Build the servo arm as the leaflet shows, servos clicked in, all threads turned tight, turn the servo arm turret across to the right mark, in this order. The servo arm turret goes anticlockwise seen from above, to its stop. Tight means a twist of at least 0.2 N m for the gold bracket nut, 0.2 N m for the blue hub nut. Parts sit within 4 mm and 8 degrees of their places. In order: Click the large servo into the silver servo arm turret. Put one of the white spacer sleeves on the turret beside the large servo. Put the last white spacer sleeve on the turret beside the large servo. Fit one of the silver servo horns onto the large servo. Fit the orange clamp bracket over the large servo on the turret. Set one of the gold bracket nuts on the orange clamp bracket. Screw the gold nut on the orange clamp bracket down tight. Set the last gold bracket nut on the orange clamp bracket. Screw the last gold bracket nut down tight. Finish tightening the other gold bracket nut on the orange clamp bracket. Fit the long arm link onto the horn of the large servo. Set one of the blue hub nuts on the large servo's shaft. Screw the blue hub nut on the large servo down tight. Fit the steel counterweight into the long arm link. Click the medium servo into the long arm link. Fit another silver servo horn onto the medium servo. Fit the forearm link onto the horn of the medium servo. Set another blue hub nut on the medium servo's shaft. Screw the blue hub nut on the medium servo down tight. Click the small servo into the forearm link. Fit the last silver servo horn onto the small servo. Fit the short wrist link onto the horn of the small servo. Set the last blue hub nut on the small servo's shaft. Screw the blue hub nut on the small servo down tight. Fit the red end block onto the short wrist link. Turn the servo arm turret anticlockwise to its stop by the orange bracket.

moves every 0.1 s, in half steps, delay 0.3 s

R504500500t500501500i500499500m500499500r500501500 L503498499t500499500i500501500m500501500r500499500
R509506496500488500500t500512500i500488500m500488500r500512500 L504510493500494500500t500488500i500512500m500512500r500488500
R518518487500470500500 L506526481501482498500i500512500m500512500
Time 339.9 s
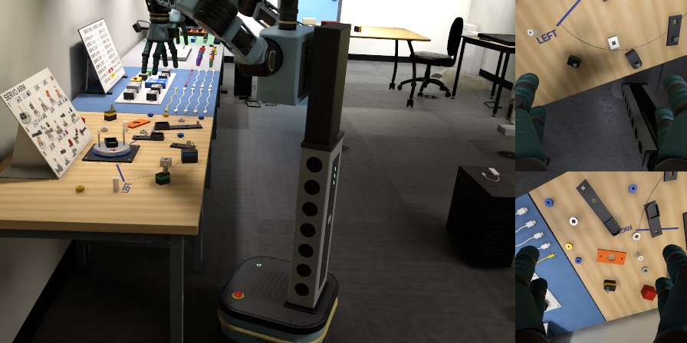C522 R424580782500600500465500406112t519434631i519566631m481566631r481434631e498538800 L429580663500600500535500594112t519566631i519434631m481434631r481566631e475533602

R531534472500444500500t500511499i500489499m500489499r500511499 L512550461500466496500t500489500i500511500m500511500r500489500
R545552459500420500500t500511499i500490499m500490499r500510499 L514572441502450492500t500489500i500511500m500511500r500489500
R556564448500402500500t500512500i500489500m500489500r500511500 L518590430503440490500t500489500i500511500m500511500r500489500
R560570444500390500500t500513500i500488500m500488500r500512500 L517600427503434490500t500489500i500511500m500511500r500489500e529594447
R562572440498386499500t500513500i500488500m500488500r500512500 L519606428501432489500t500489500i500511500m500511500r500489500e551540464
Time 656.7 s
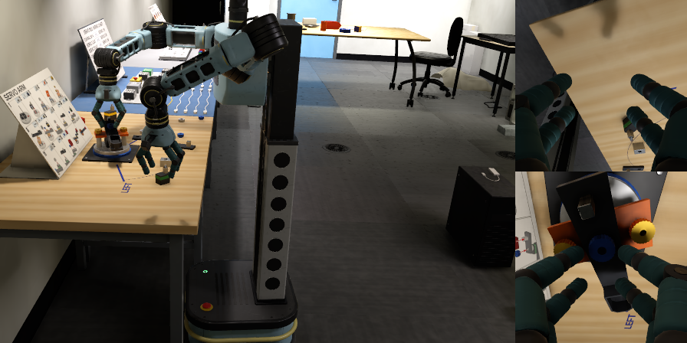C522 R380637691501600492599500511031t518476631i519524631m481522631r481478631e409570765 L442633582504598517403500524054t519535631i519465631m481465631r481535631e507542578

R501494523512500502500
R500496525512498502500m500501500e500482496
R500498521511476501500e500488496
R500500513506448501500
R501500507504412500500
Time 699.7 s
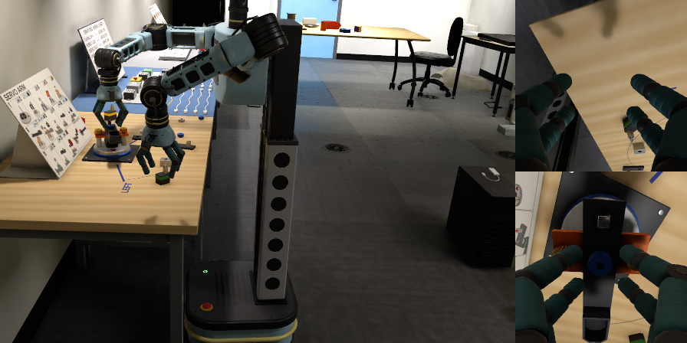C522 R380638695501600499588500548034t519475631i519525632m481525631r481475631e409573766 L442633582504598517403500524054t519535631i519465631m481465631r481535631e507542578

R507506495495500497500
R505512498e499500497
R502514501
R502510501
hold
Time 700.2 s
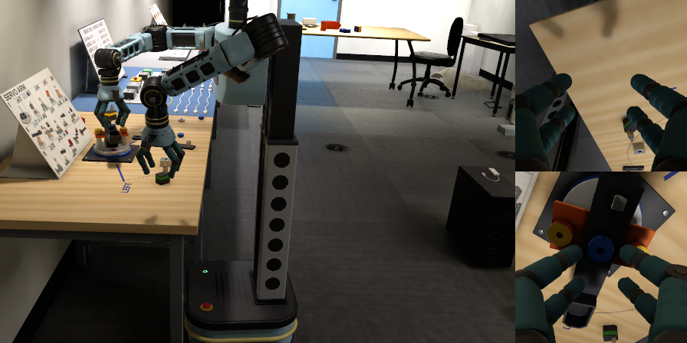C522 R383638692505600494578500562034t519475631i519525632m481525631r481475631e409574766 L442633582504598517403500524054t519535631i519465631m481465631r481535631e507542578

hold
hold
Rt500505500i500494500m500495500r500505500
hold
R501500503t500505500i500494500m500495500r500505500
Rt500505500i500494500m500495500r500505500
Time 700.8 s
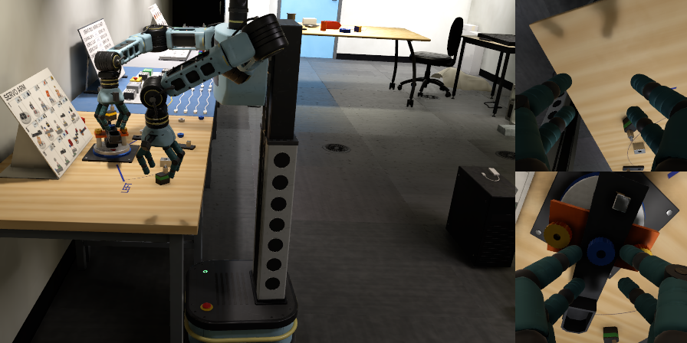C522 R383640692505600493579500562034t519475631i519525632m481525631r481475631e409574766 L442633582504598517403500524054t519535631i519465631m481465631r481535631e507542578

Rt500505500i500497500m500495500r500505500
Rt500500499i500499499m500495500r500505500
Rt500500499m500495500r500505500
Rm500495500r500505500
Rm500495500r500505500
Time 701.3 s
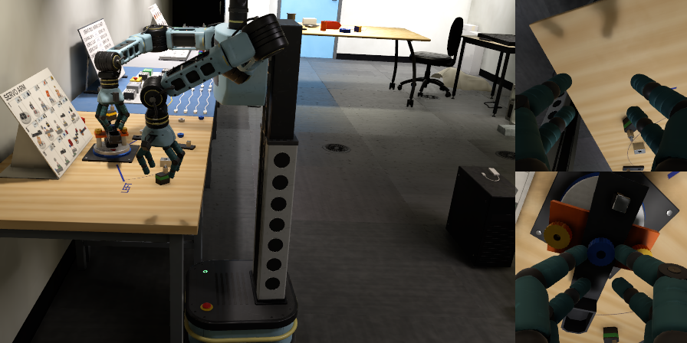C522 R383640692505600493579500562022t519481632i519520632m481518631r481482631e409574766 L442633582504598517403500524054t519535631i519465631m481465631r481535631e507542578

Rm500495500r500505500
Ri500499500m500495500r500505500
Rm500495500r500505500
Rm500495500r500505500
Rt500504499i500492498m500494498r500506498
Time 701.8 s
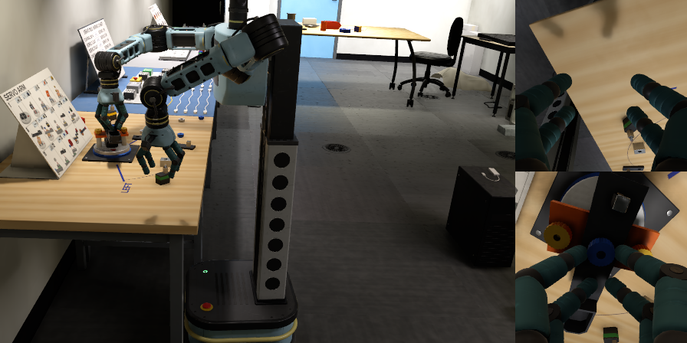C522 R383640692505600493579500562024t519480631i519520631m481511631r481489631e409574766 L442633582504598517403500524054t519535631i519465631m481465631r481535631e507542578

Rt500515494i500476490m500480488r500520488
Rt500524488i500464479m500468476r500532476
Rt500527486i500461475m500465472r500535472
R502500501500506500500i500461475
R502500501500514500500
R500500500500526500500
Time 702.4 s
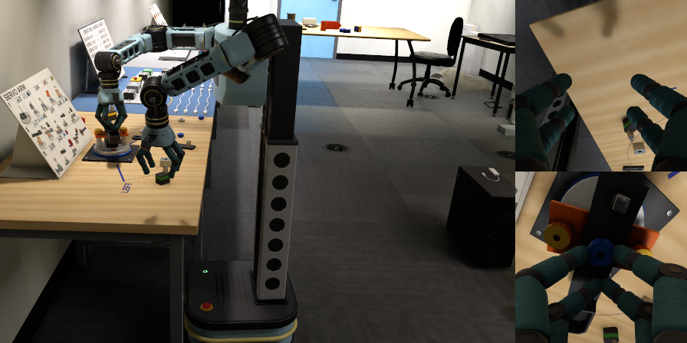C522 R383640692505600493578500562019t519482630i519518631m481505630r481495630e409574766 L442633582504598517403500524054t519535631i519465631m481465631r481535631e507542578

R498500499500538500500
R496500500500550500500
R494500499500556500500
R496500500500544500500
hold
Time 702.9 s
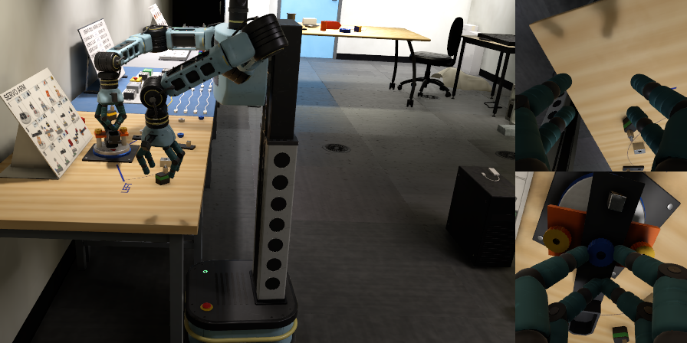C522 R382640691505600493585500552019t518483630i519517631m481505630r481495630e409574766 L442633582504598517403500524054t519535631i519465631m481465631r481535631e507542578

hold
R502500501499504502500
hold
hold
hold
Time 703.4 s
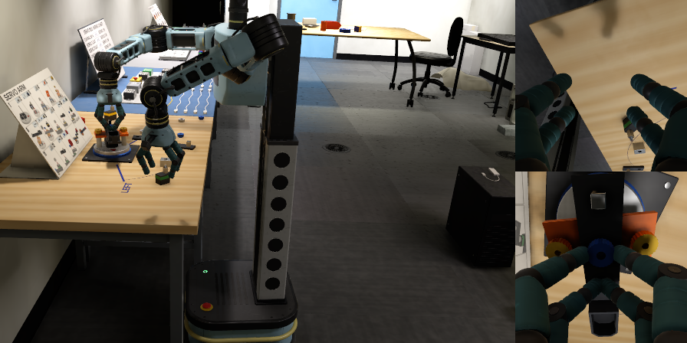C522 R381640691503600492596499529019t518483630i519517631m481505630r481495630e409574765 L442633582504598517403500524054t519535631i519465631m481465631r481535631e507542578

R501500503500516500500
R497500501500532500500
R496500503500544500500
R495500502500546500500
R496500503500534500500
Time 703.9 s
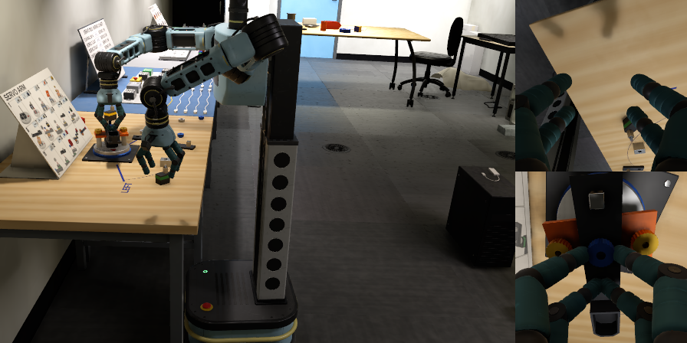C522 R381640691502600492597500525019t518483630i519517631m481505630r481495630e409574766 L442633582504598517403500524054t519535631i519465631m481465631r481535631e507542578

hold
hold
R502500501497504501500
hold
hold
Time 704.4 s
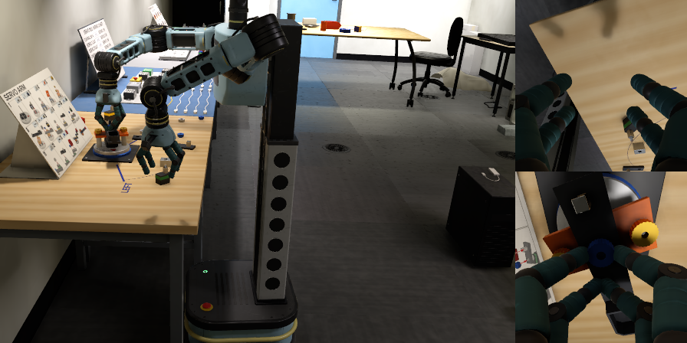C522 R380640691500600492600500502019t518483630i519517631m481505630r481495630e409574765 L442633582504598517403500524054t519535631i519465631m481465631r481535631e507542578

hold
R501500503500512500500
R499500502500522500500
R498500504500532500500
R498500504500532500500
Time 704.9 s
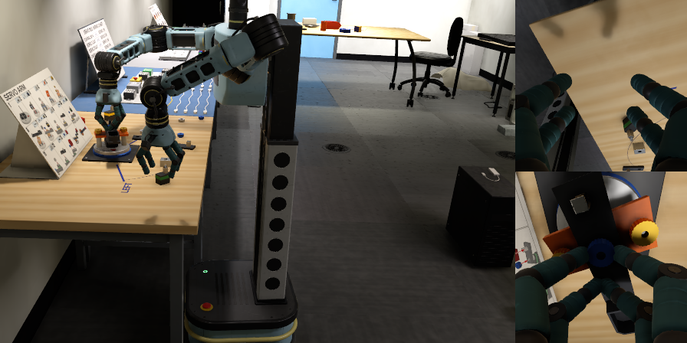C522 R380640691500600491600500501019t518483630i519517631m481505630r481495630e409574766 L442633582504598517403500524054t519535631i519465631m481465631r481535631e507542578

R498500504500526500500
hold
Rt501525488i499461475
Ri499461475
Ri499461475
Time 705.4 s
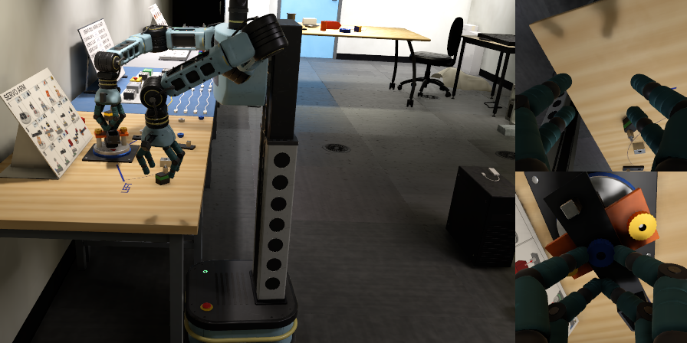C522 R379640691499600492599499483019t518483630i519518631m481505630r481495630e409574766 L442633582504598517403500524054t519535631i519465631m481465631r481535631e507542578

Ri499461475
R501500503499506502500i499461475
R500500504499518502500i498461475
R498500504500528500500i498461475
R497500505500536500500i498461475
R499500506500532500500i498461475
Ri498461475
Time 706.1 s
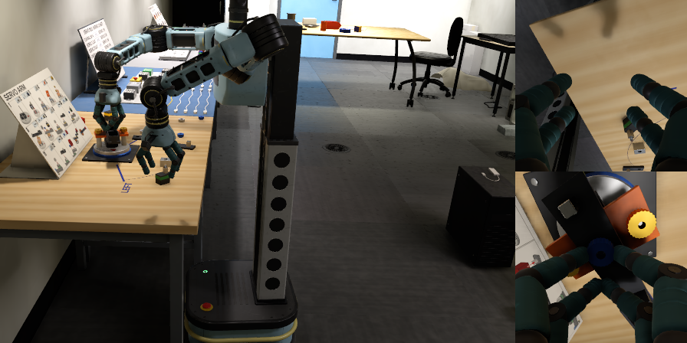C522 R379640691498600492598500479019t518483630i519517631m481505630r481495630e409574766 L442633582504598517403500524054t519535631i519465631m481465631r481535631e507542578

Ri498461475
Ri498461475
Ri498461475
Ri498461475
R503498504500502500500i498461475
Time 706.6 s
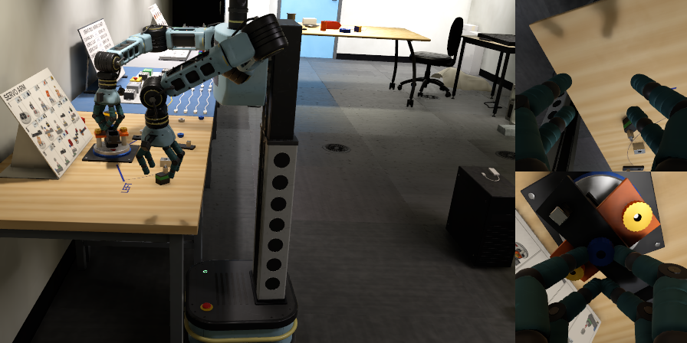C522 R378640691497600492593500463018t518483630i519517631m481505630r481495630e409574766 L442633582504598517403500524054t519535631i519465631m481465631r481535631e507542578

R502498505500512500500i498461475
R500500504500522500500i498461475
R500500504500522500500i498461475
Ri498461475
Ri498461475
Ri497461475
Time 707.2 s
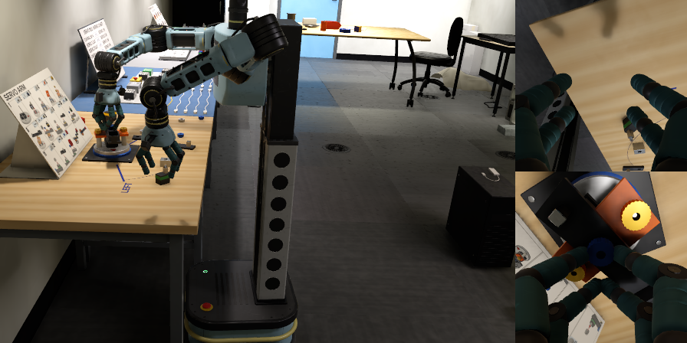C522 R378640691497600492592500460018t518483630i519517631m481505630r481495630e409574766 L442633582504598517403500524054t519535631i519465631m481465631r481535631e507542578

Ri497461475
Ri497461475
R503498504500506500500i497461475
R500498504500516500500i497461475
R500498504500520500500i497461475
Ri497461475
Ri497461474
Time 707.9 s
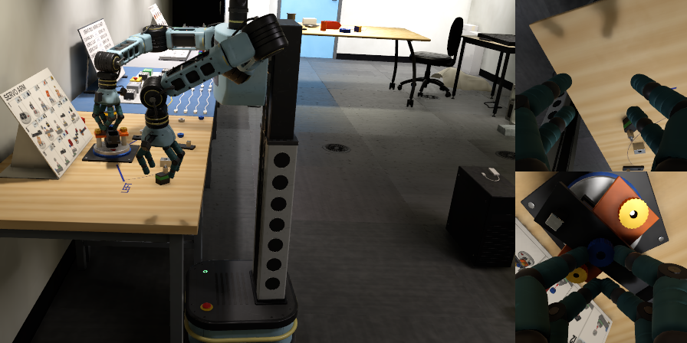C522 R378640691496600493588500453018t518483630i519517631m481505630r481495630e409574766 L442633582504598517403500524054t519535631i519465631m481465631r481535631e507542578

Ri497461474
Ri497461474
Ri497461474
R501500503499504502500i497461474
R501500503499512502500i497461474
R500500504500520500500i497461474
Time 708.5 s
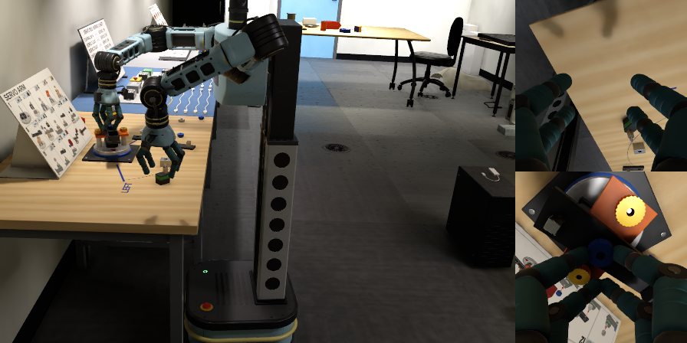C522 R378640691496600493584500446018t518483630i519517631m481505630r481495630e409574766 L442633582504598517403500524054t519535631i519465631m481465631r481535631e507542578

R500498504500518500500i497461474
Ri496461474
Rt502525488i496461474
Ri496461474
Ri496461474
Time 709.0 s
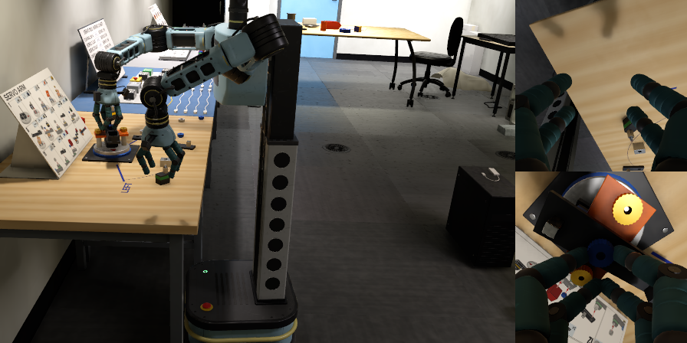C522 R377640692495600493580500439018t517483630i519517631m481505630r481495630e409574766 L442633582504598517403500524054t519535631i519465631m481465631r481535631e507542578

Ri496461474
R501500503500508500500i496461474
R500500504500518500500i496461474
R500500504500520500500i496461474
R501498503500516500500i496461474
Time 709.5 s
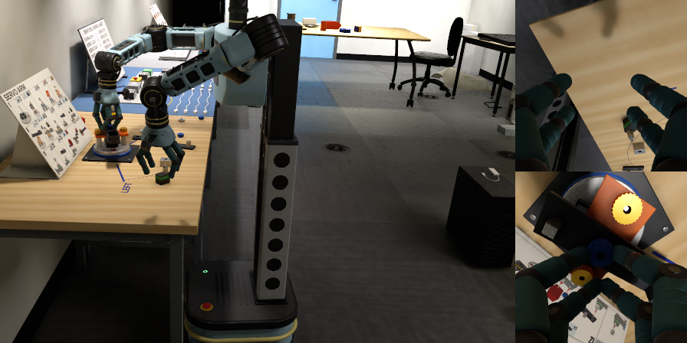C522 R377640692495600493579500439018t518483630i519517631m481505630r481495630e409574766 L442633582504598517403500524054t519535631i519465631m481465631r481535631e507542578

R501498503i496461474
Ri496461474
Ri496461474
Ri496461474
R501500503500504500500i496461474
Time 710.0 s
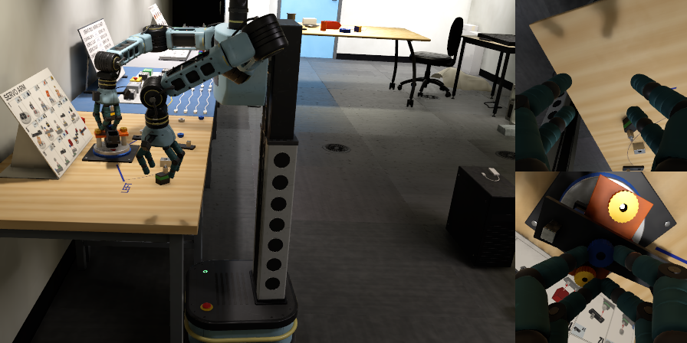C522 R377640692495600494573500432018t518483630i519517631m481505630r481495630e409574766 L442633582504598517403500524054t519535631i519465631m481465631r481535631e507542578

R501500503500512500500i496461474
R500498504500520500500i496461474
R500498504499520502500i496461474
Ri496461474
Ri496461474
Ri496461474
R501500503500502500500i496461474
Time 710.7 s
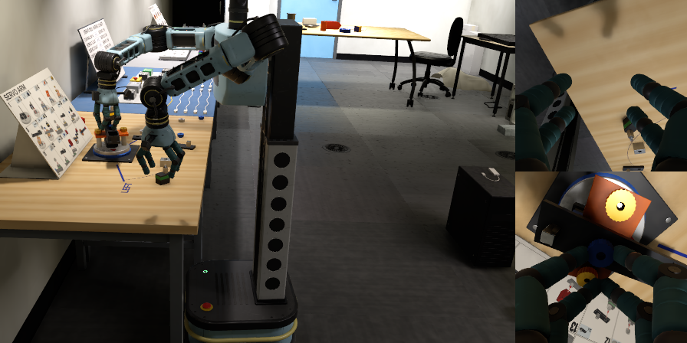C522 R377640692494600494569500427018t518483630i519517631m481505630r481495630e409574766 L442633582504598517403500524054t519535631i519465631m481465631r481535631e507542578

Ri496461474
Ri496461474
Ri496461474
R501498503500508500500i496461474
R500498504500518500500i496461474
R500498504500520500500i496461474
R501500503500516500500i496461474
R501500503i496461474
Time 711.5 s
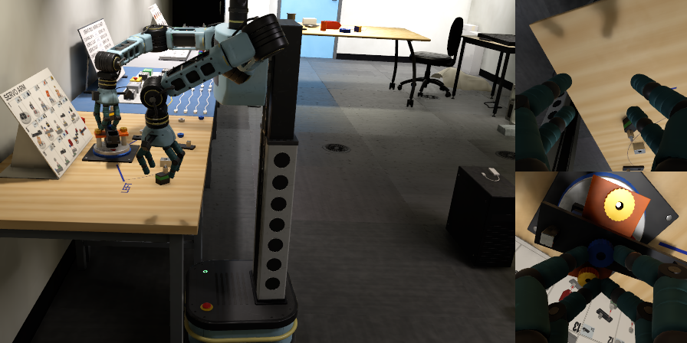C522 R377640692494600494567500426018t518483630i519517631m481505630r481495630e409574766 L442633582504598517403500524054t519535631i519465631m481465631r481535631e507542578

Ri496461474
Ri496461474
Ri496461474
R501498503500504500500i496461474
R501498503500512500500i496461474
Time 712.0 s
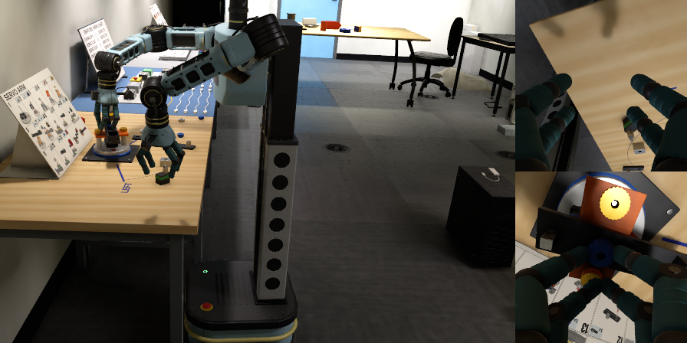C522 R376640693494600495561500421019t518483630i519517631m481505630r481495630e409574766 L442633582504598517403500524054t519535631i519465631m481465631r481535631e507542578

R500498504499520502500i496461474
R500498504499520502500i496461473
Ri496461474
Ri495461474
Ri495461474
Ri495461474
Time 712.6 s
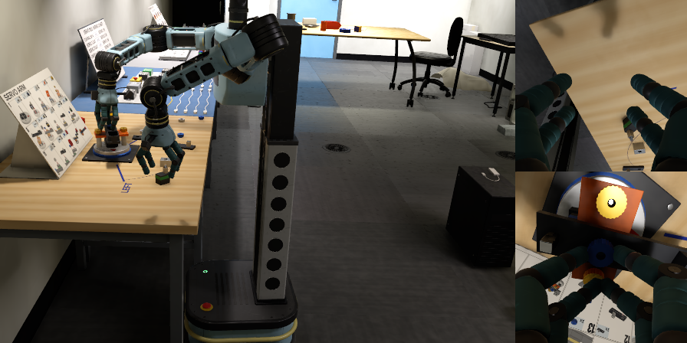C522 R376640693493600495555500417019t518482630i519517631m481505630r481495630e409574766 L442633582504598517403500524054t519535631i519465631m481465631r481535631e507542578

Ri495461474
R497500501500508500500i496461474
R496500503500516500500i496461474
R495500504500526500500i496461474
R495498504500532500500i496461474
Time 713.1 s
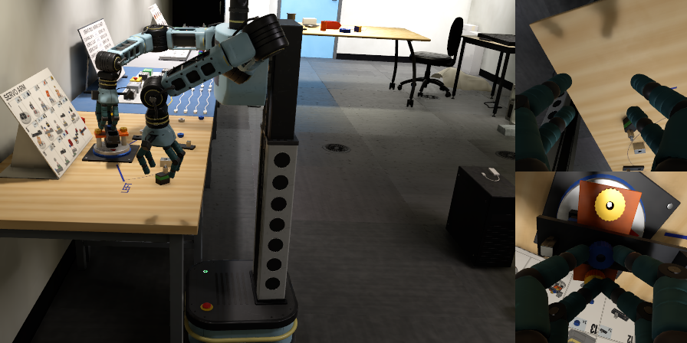C522 R377640693493600496553500415018t520483630i519517630m481505630r481495630e409574766 L442633582504598517403500524054t519535631i519465631m481465631r481535631e507542578

R495498504500528500500i496461474e498492495
R495498504499520502500i496461474
Ri496461474
Ri496461474
Ri496461474
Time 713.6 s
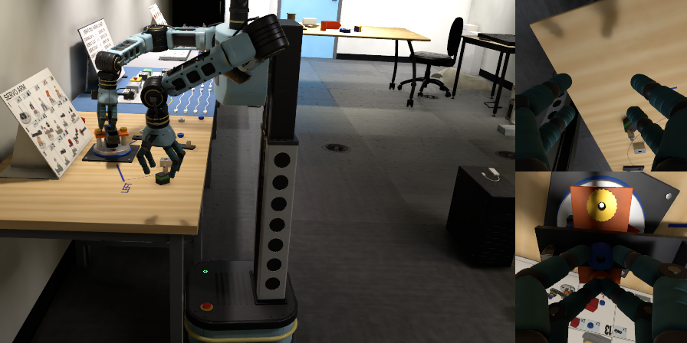C522 R377640694493600497539500408018t519483630i519517630m481505630r481495630e409574765 L442633582504598517403500524054t519535631i519465631m481465631r481535631e507542578

Ri496461474
Ri496461474
R493498501500506500500i496461474
R491498500500508500500i496461474
R491498500500508500500i496461474
R491498500499506502500i496461474
Ri497461474
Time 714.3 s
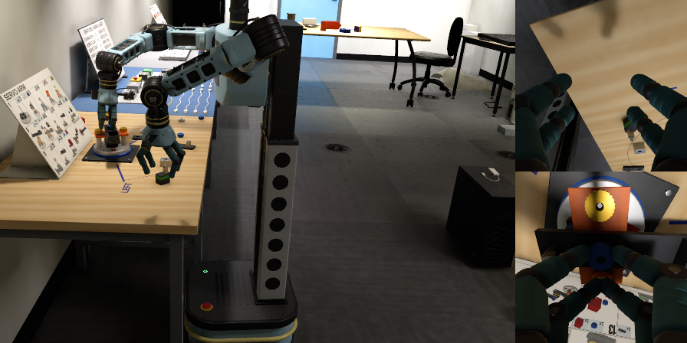C522 R377640694493600497535500406018t519483630i519517630m481505630r481495630e409573766 L442633582504598517403500524054t519535631i519465631m481465631r481535631e507543578

Ri497461474
Ri497461474
Ri497461474
R493498501499506502500i497461474
R492498502499512502500i497461474
R492498502499514502500i497461474
R492498502500512500500i497461474
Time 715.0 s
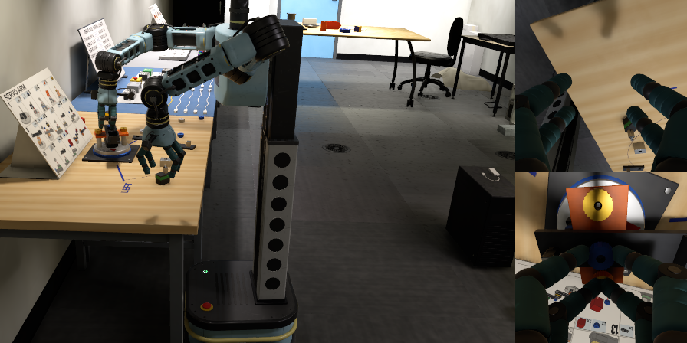C522 R376640694492600497533500406018t519483630i519517630m481505630r481495630e409573765 L442633582504598517403500524054t519535631i519465631m481465631r481535631e507543578

Ri497461474
Ri497461474
Ri497461474
Ri497461474
R496498503499504502500i497461474
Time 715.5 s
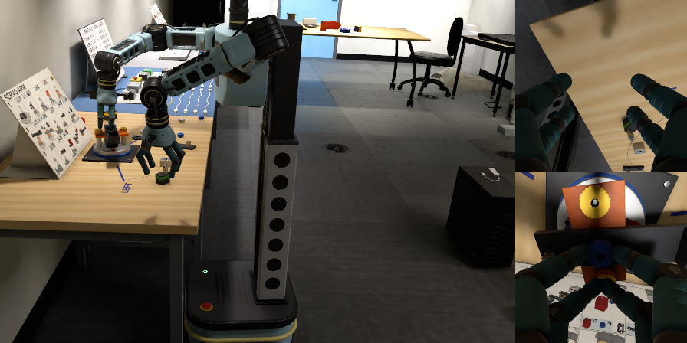C522 R376640694493600498527500404018t520483630i519517630m481505630r481495630e409573765 L442633582504598517403500524054t519535631i519465631m481465631r481535631e507543578

R498500504499516502500i497461474
R499500506499528502500i497461474
R499500506500528500500i498461474
R500500504500518500500i498461474
Ri498461474
Ri498461474
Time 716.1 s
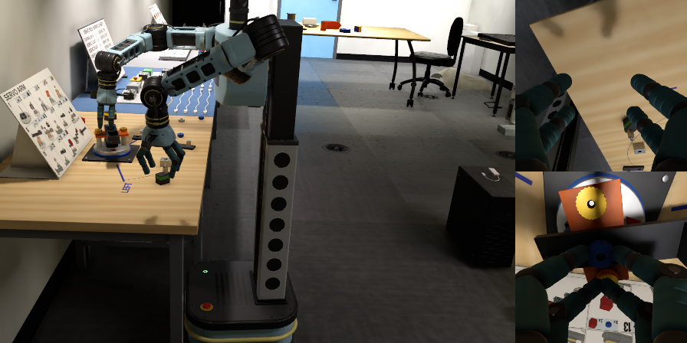C522 R376640694492600498518500402018t519483630i519517630m481505630r481495630e409573765 L442633582504598517403500524054t519535631i519465631m481465631r481535631e507543578

Rt499524489i498461474
Ri498461474
R496498503t499513496i499478490m500481489r500519489
Rt501500500i500501500m500501500r500501500
Rt501498500i500502500m500502500r500498500
Rt500496500i500504500m500504500r500496500
Rt499490500i500509500m500514500r500485500
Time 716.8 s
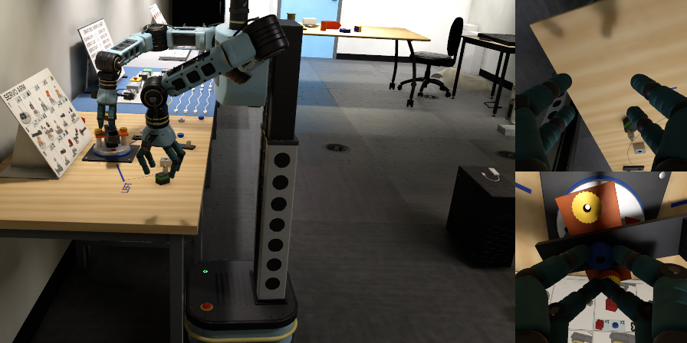C522 R376640695492600499513500401018t519483630i519517630m481505630r481495630e409573765 L442633582504598517403500524054t519535631i519465631m481465631r481535631e507543578

Rt499489500i500510500m500517500r500482500
Rt499495500i500506500
Rt499502500i500500501m500508500
Ri500498500r500496500
hold
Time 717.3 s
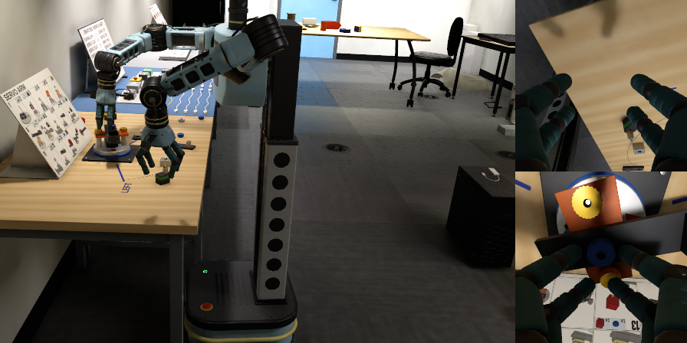C522 R375640695492600499512500401037t519473630i519526631m481518631r481483631e409573765 L442633582504598517403500524054t519535631i519465631m481465631r481535631e507543578

R501492503t500500501
R501482503
R502470501
R502462501
R502466501
